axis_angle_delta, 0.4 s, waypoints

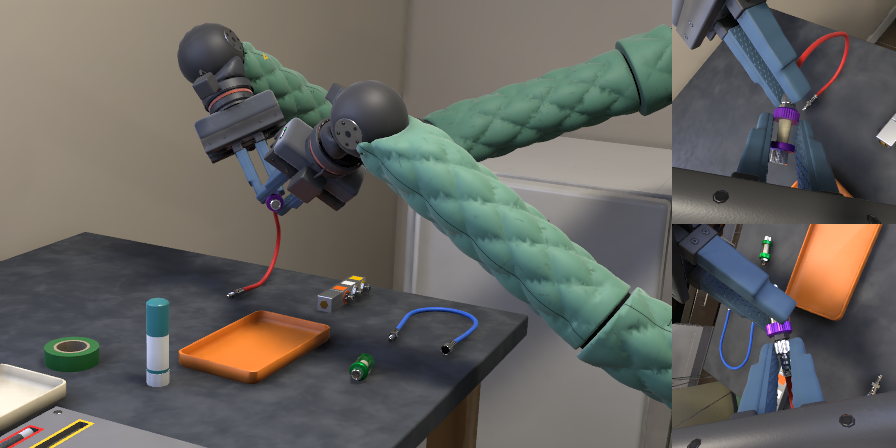R 897 45 1016, -29 59 -75, 90 -9 -42, 12. L 896 85 1014, 36 -71 -60, -81 9 -58, 20. Camera 1172 1429 1352, -25 -93 -26, -97 25 4

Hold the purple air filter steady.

right position: 0.0 0.0 0.0; gripper: 2.7
left position: 0.0 0.1 0.0; gripper: 0.0
